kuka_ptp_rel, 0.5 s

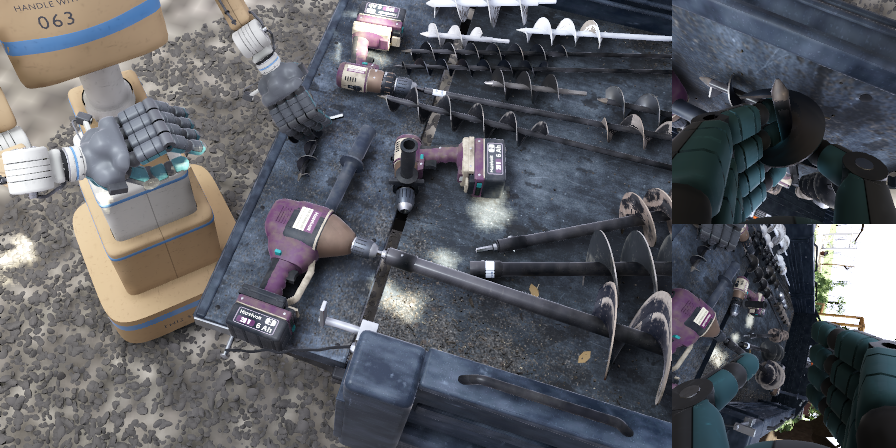R joints 33 3 107 76 -95 -42, 486 66 481, 1 95 -32, -2 32 95, 60, tips 0 -44 180, 43 41 184, 14 41 184, -14 41 184, -43 41 184. L joints -45 19 120 -8 -37 -15, 247 449 69, 61 31 -73, -74 54 -39, 7, tips 0 25 178, 43 -8 182, 14 -8 182, -14 -8 182, -43 -8 182. Torso joints 663. Camera 1325 -66 1581, -44 25 -86, 45 89 2

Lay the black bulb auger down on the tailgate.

R: GRIP(60.2)
L: PTP_REL {A1 -1.72, A2 10.53, A3 4.22, A4 8.44, A5 -4.84, A6 -0.16}
L: GRIP(0.0)
